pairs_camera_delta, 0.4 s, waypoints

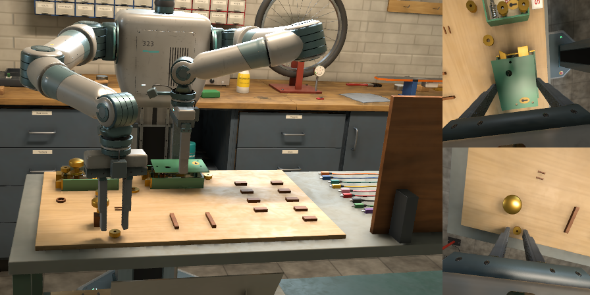R -238 169 1329, -7 96 28, 94 -3 35, 36. L -117 41 1687, -7 96 28, -24 -29 93, 110. Base. Camera 1481, 7 -96 -28

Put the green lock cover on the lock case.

R: position x=+0 y=+0 z=+0 | L: position x=-10 y=-2 z=+5 rotation rx=+0.0 ry=+0.0 rz=+0.1 grip=-11 | base forward=+0 left=+0 turn_left=+0.0
